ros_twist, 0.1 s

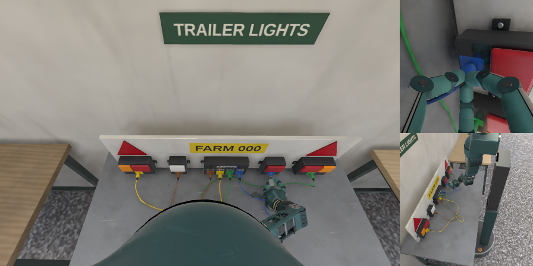R 442 -327 63, 90 -16 -40, 25 -56 79, 4, tips 0 -11 153, 6 3 150, -11 7 153. Base. Camera 95 4 900, 59 3 -81, 5 -100 0

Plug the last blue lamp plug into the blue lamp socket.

twist: {linear: {x: 0.037, y: 0.004, z: 0.002}, angular: {x: 0.00, y: 0.00, z: 0.00}}
gripper: {position: 0.000}
thumb: {thumb_x: 0.000, thumb_y: 0.000, thumb_z: 0.000}
index: {index_x: 0.000, index_y: 0.000, index_z: 0.000}
middle: {middle_x: 0.000, middle_y: 0.000, middle_z: 0.000}
cmd_vel: {linear: {x: -0.002, y: 0.000}, angular: {z: -0.01}}
